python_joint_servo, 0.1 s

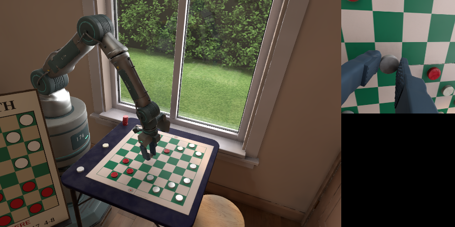R joints 7 43 105 17 32 -2, 577 -32 760, 5 15 -99, 34 93 16, 29. Torso joints 104. Base. Camera 856 -853 1484, -21 84 -50, 96 28 7
arm.servo_j([0.130, 0.743, 1.834, 0.305, 0.557, -0.035])
arm.gripper.move(0.029)
torso.move(0.104)
base.move(0.000, 0.000, 0.000)

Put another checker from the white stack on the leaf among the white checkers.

arm.servo_j([0.068, 0.824, 1.661, 0.253, 0.637, 0.084])
arm.gripper.move(0.019)
